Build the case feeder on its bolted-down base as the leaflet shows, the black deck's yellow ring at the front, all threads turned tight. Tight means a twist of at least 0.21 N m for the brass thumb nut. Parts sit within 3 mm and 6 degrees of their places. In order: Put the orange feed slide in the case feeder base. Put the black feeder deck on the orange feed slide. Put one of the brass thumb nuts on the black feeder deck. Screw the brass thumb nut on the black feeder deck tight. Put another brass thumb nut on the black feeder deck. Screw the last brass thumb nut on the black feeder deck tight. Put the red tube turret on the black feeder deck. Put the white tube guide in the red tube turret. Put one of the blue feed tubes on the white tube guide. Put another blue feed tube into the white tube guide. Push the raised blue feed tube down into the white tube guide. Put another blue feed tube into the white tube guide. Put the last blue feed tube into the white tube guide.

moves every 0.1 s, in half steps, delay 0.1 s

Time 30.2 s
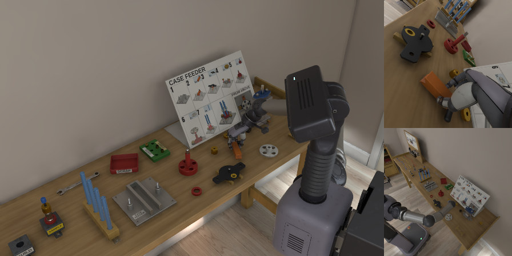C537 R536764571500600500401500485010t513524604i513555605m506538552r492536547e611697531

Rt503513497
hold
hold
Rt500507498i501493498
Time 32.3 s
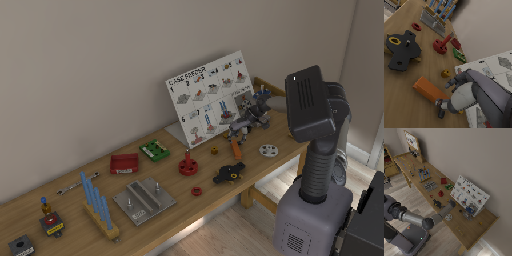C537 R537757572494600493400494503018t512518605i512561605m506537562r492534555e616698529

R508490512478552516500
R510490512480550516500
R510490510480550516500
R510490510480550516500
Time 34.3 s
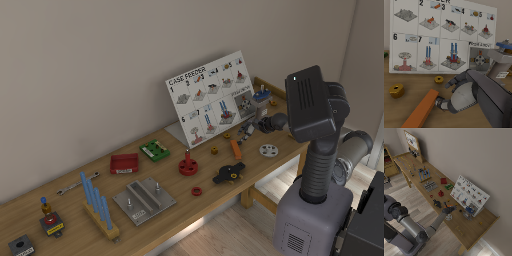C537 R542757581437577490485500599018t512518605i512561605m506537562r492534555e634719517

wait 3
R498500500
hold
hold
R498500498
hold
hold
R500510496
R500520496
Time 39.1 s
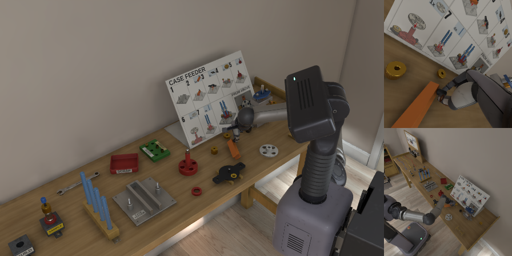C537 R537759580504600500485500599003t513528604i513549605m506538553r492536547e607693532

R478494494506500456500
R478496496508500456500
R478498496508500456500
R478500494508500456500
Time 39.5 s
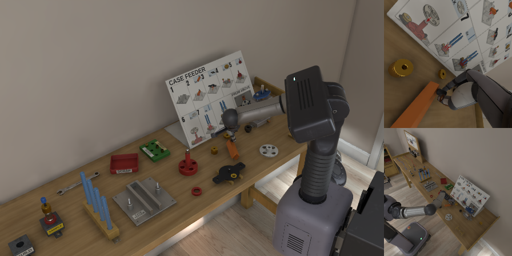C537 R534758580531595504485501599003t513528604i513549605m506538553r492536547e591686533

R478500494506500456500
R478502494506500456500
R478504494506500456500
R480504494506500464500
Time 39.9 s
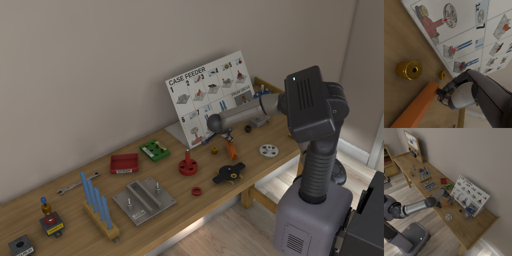C537 R531758579555583508485500599003t513528604i513549605m506538553r492536547e574685531

R482504494504500474500
R488502496
hold
hold
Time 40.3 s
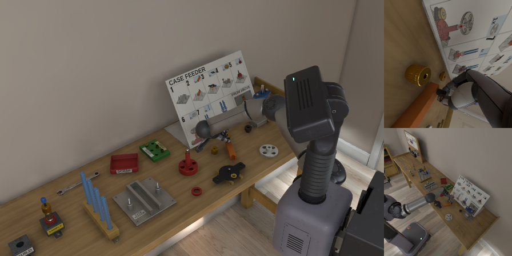C537 R528759579569572510485500599003t513528604i513549605m506538553r492536547e563688528

hold
Rt501506498i501494498
Rt501500500i500499500
Rt500499500i500502500
Rt500498500i500503500
Rt500497500i500504500
R500498498t500495500i499506500m500500502r500499502
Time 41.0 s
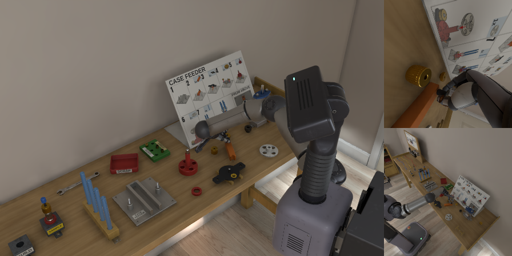C537 R528759579569572510485500599006t513526604i513551606m506538553r492536547e563688528

Rt500497500m500499505r500499504
Rm500499504r500499505
Ri500501500m500499506r500499505
Rr500499504
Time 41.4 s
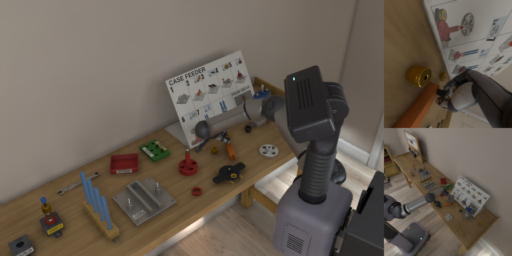C537 R528759579569572510485500599012t513522604i512557606m506537557r492534551e563688528

R500492498m499500504e508504504
R500480498500498502500r500500502e512494504
R502472498498496506500e524484504
R502468498496494514500m500500501e538476506
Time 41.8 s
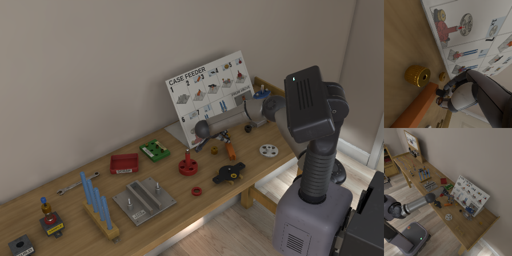C537 R528758579569572510485500599012t513522604i513557606m505537561r492534555e563688528

R504470496494492522500
R504470498492492528500
R504474498492492526500
R502480498494492522500
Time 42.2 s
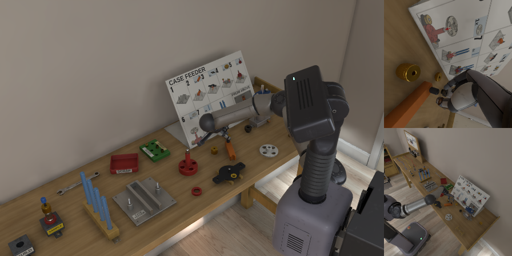C537 R528753579560579510481502598012t513522604i513557606m505536562r492534556e571684530

R500486496496494514500
hold
hold
hold
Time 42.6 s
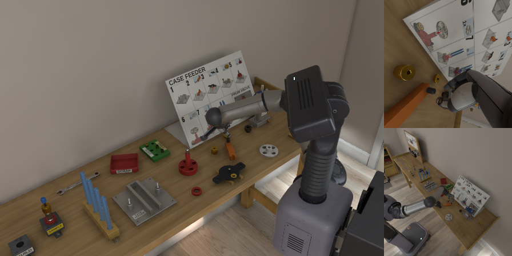C537 R528751579551585510477503597012t513522604i513557606m505536562r492534556e578682530

hold
hold
R502498498
R504498498
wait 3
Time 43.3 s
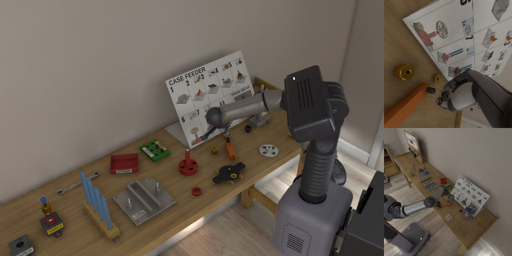C537 R528751579551585510477503597012t513522604i513557606m505536562r492534556e578682530

R500498498
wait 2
Rt500497501i500505501m500500504
Rt500487502i501514501m499504519
Rt500476501i503524500m498524537
Rt500473498i506526498m499544537
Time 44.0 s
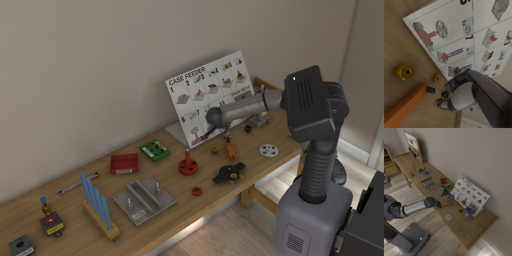C537 R528751579551585510477503597025t512514606i513566607m504537574r492534556e578682530

Rt500479497m501543523
Ri504509498m501531507
Ri502503499m501516500
hold
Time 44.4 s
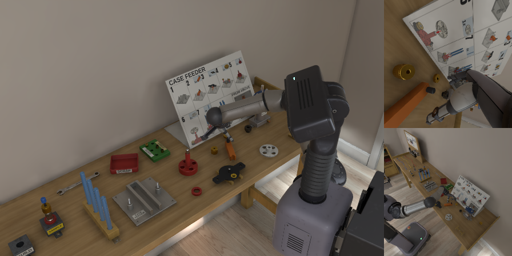C537 R528751579551585510477503597081t512490603i519589604m505584606r492534556e578682530

R500498498500500502500t500503501i501496501m501496499
R500496498498498510500t500512501i500488501m501488500
R502494498496494520500t500516501i500488500m500488500
R506490498492488532500i500492499m500488500
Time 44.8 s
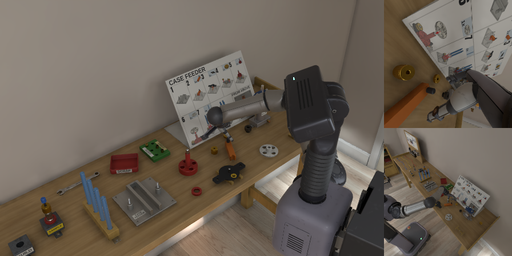C537 R528751579548587509476503597070t512497605i520580607m506580605r492534556e579682531

R508488498488486542500t500510500i500492499m500488500
R508486496486484548500t500513500i500488500m500488500
R506488496486484548500t500513500i500488500m500488500
R506488496488484544500t500511500i500488500m500490500
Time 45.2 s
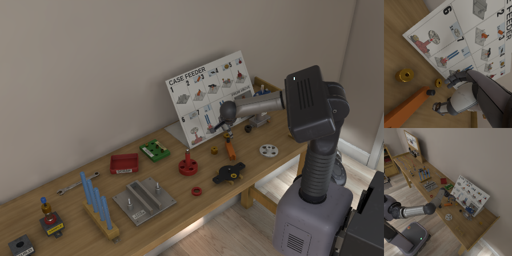C537 R529749579525597506467503594042t512512605i520567605m505566605r492534556e593683532

R504490498490486538500t500503500i500495500m500495500
R504492498494490530500t500503500i500495500m500497500
R502496498496494520500i500499500
R500498498498496512500t501507498i500497499m500496499r500500499
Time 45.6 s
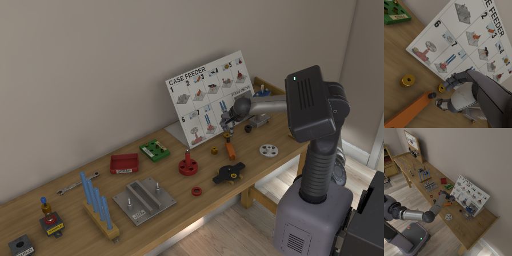C537 R529748578503600501460500592027t512519605i520559605m505558605r492534556e606689531

R500498498t500502500i500499500m500499500r499500500
Rt501506499i500497500m500497499r500500499
Rt500499500i500501500m500500501r500500501
Rt500498500i501500500m500501500
R500500498i500501500
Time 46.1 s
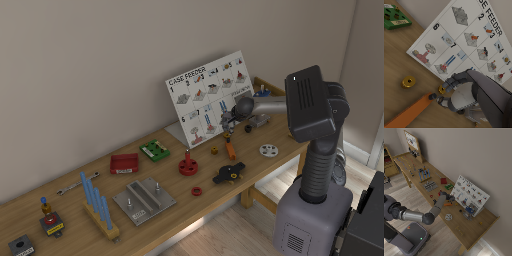C537 R529748578499600501458499591019t513524604i520556605m505555605r492534555e609691531

R500508498498502498500
R500520498
R500532500
R500538500e494512504
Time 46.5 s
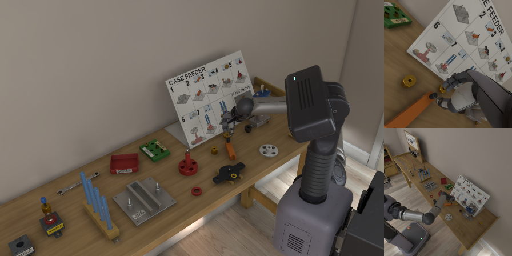C537 R529750578500600500459500591023t513521604i520557605m505557605r492534556e608691531

R500540498e494514504
R500536498r500500499
R500528498
R500520498
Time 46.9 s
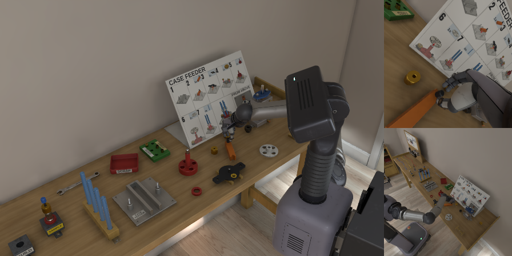C537 R529756578500600500459500591023t513521604i520557605m505557605r492534556e607693531

R500510498
R500504498
hold
hold
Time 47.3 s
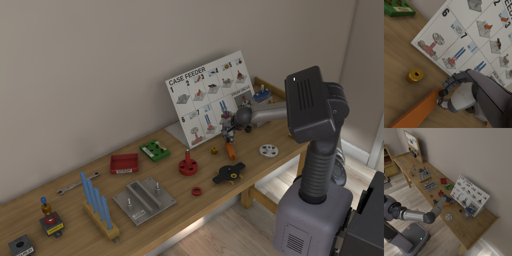C537 R529759578500600500459500591023t513521604i520557605m505557605r492534555e607693532

hold
Rt500504500i500496500m500496500
hold
Rt500504500i500496500m500496500
Rt500503500i500496500m500496500
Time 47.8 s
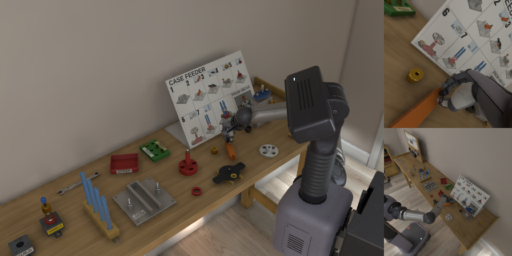C537 R529759578500600500459500591017t513524604i520554605m505554605r492534555e607693532

Rt500503500i500496500m500496500
Rt500503500i500496500m500496500
Rt500503500i500495500m500495500
Rt500499500i500495500m500495500
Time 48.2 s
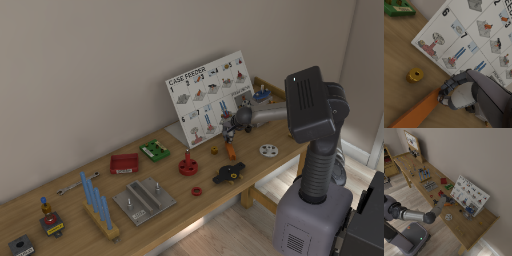C537 R529759578500600500459500591010t513527604i520550605m505549605r492534555e607693532

Rt500501500i500499500m500499500
Rt500507498i500499499m500499499
Rt501514496i499497498m499497498r500500498
Rt501515495i499495498m499495497
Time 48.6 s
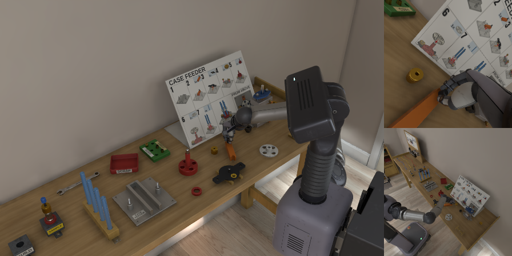C537 R529759578500600500459500591008t513527604i520548605m506548605r492534555e607693532

R498490498i499494498r500500497
R498476498i499493498m500493497
R490462492500498500500r500500498
R474452480500496498500m500494497r500500498
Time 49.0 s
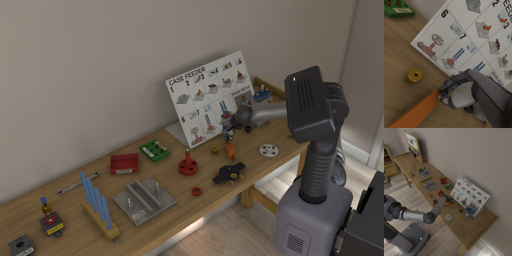C537 R529757578500600500459500591006t513529604i520548605m505548605r492534552e607693532

R450446464498492498500
R428440449498488498500i498493497r500500498
R413438439498486498500
R405436433498484498500r500501498e436456499
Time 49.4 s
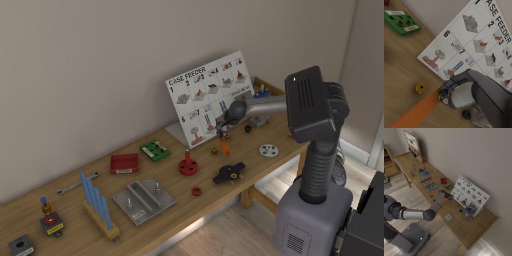C537 R520748572501600499455501589006t513529604i520548605m505547605r492534550e603688532

R403436433498484500500e432460497
R403436431496484500500e428462493
R401436431498484500500e424460487
R401440429498484498500r500501499e420462483
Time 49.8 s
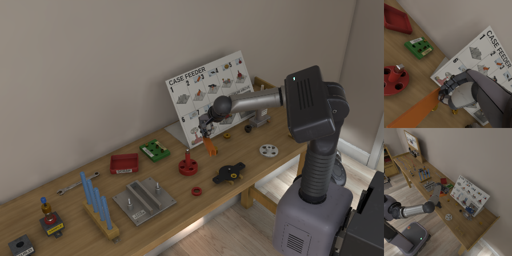C537 R503737561502600498446503584006t513529604i520548605m505547605r492535548e591681531

R397452427498482500500e416470481
R395468425496482500500e410478477
R393486425496482500500e406490475
R393504425498482500500e402500473
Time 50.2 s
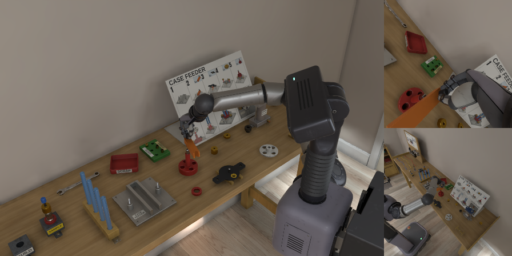C537 R486730548503600496438505578006t513529604i520548605m505547605r492536547e576675527

R393518425498482500500e402510471
R393526423498482500500e400516465
R393530423498482500500e400526461
R393532423498484500500e402532453
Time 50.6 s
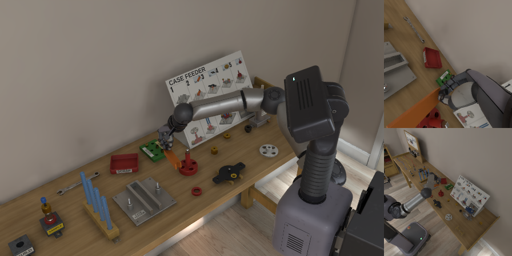C537 R467733535504600495430506571006t513529604i520548605m505547605r492536547e559676522

R395534425496484500500e404542449
R399536427496484500500e407548441
R409538433498484500500e415554441
R423540443498486502500
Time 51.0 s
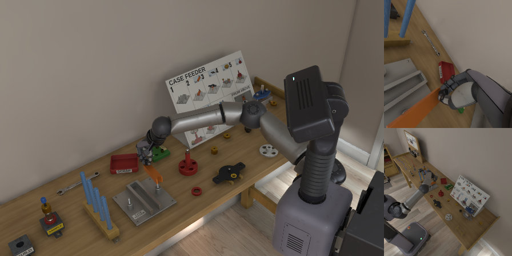C537 R449740522506600493423508564006t513529604i520548605m505547605r492536547e542683513

R444536456
R464532472500494502500
R480522482500496500500
hold
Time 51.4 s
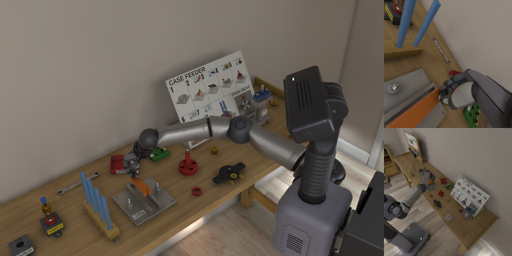C537 R439746515505600493420508559006t513529604i520548605m505547605r492536547e532691504

hold
hold
hold
R500500500502500502500
R502504500502500504500
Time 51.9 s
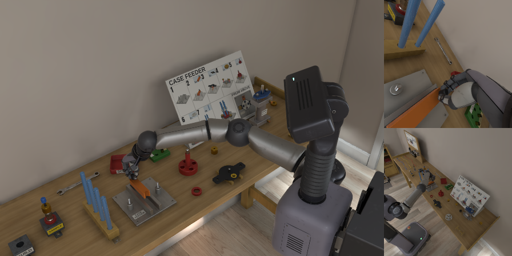C537 R439747514506600493419509558006t513529604i520548605m505547605r492536547e530692502

R502508500502498506500
R504508502504498506500
R504510502
R504510500504498504500
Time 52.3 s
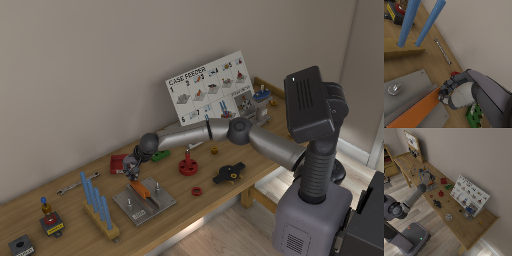C537 R439749515503600495419505558006t513529604i520548605m505547605r492536547e531692504

R502510498
R502510498
R502510500
R502510498
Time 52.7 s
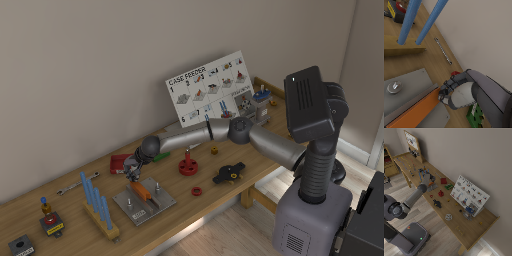C537 R439751515501600496418503557006t513529604i520548605m505547605r492536547e532692505

R500510498
R500510498
R500510498
R502510498
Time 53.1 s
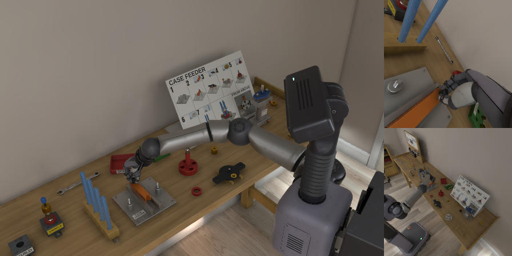C537 R439753515501600496418503557006t513529604i520548605m505547605r492536547e532693505

R502510498
R502510498
R500510498
R500510498
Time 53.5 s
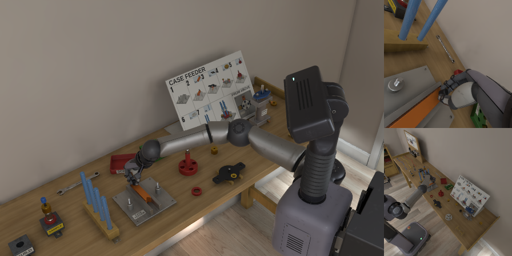C537 R439756515501600496418503557006t513529604i520548605m505547605r492536547e531694505

R500508498
R502504498
hold
hold
hold
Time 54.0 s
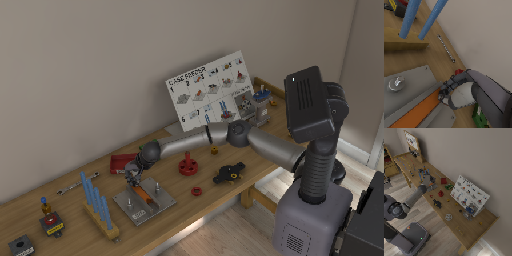C537 R439757515501600496418503557007t513528604i520549605m505548605r492536547e531695504

Rt501507498i499496499m500497499
Rt499500500i500499500m500499500
Rt500498500i500501500m500502500
Rt500497500i500503500m500503500
Rt500497500i500504500m500504500
hold
Rt500499500i500503500m500503500r500499502
Rm500503500r500499504
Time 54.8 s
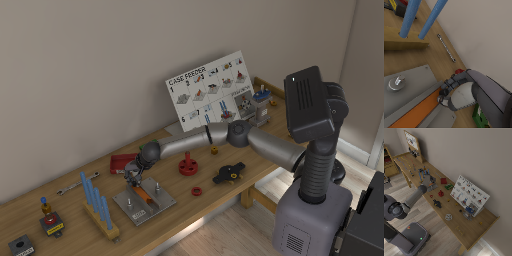C537 R439757515501600496418503557014t512525604i520552605m505551605r492536547e531695504

R500492498r500498505
R500482498t500499500i500501500r500499505
R500466498r500499504
R502450498r500500503
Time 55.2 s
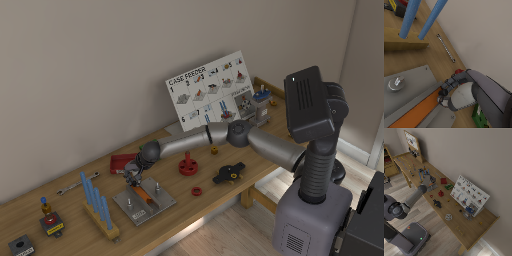C537 R439756515501600496418503557017t512525604i520554605m505554605r492534552e531695504

R502446498504500502500
R502452496506500502500e508480504
R502468496508500502500e506484502
R502482498
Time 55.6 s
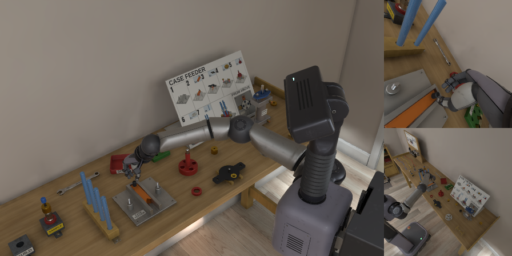C537 R439748515501600498418502557018t512524604i520554605m505554605r492534555e532690505

hold
hold
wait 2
Rt500496501i500505501m500497498
Rt500486502i498517502m499487488
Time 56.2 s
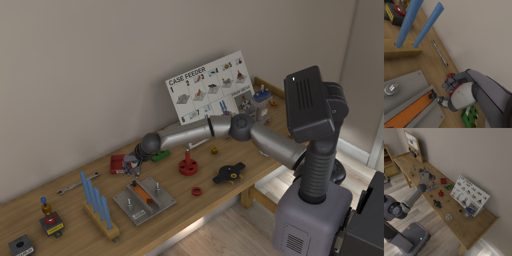C537 R439746515500600500418500557018t512524604i520554605m505554605r492534555e533689505

Rt500476501i495527500m499481472
Rt501472499i496527498m500486467
Rt500478497i495519496m501495474
hold
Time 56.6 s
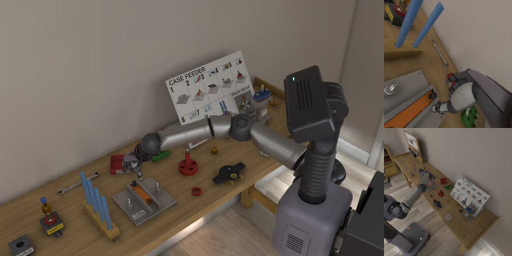C537 R439746515500600500418500557043t512502606i516580606m504536579r492534555e533689505

Rm501500495
Ri499501500m500500496
hold
hold
